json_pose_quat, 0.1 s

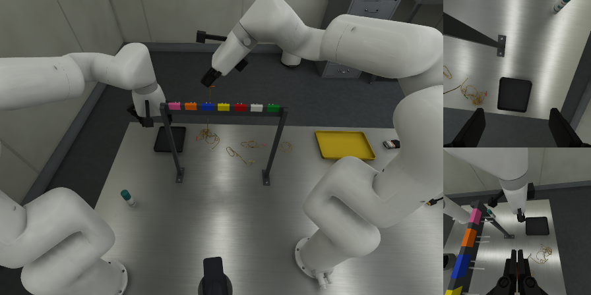R 525 -38 390, -4 65 -76, 98 -11 -15, 2. L 536 164 216, 0 0 -100, 0 100 0, 89. Camera -85 -9 802, 62 -7 -78, -11 -99 0
{"right": {"position": [0.525, -0.038, 0.390], "rotation": [0.279, -0.716, -0.604, -0.210], "gripper": 0.002}, "left": {"position": [0.536, 0.164, 0.216], "rotation": [0.000, 0.000, -1.000, 0.000], "gripper": 0.089}}

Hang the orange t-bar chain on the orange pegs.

{"right": {"position": [0.502, 0.000, 0.394], "rotation": [0.279, -0.725, -0.593, -0.215], "gripper": 0.000}}
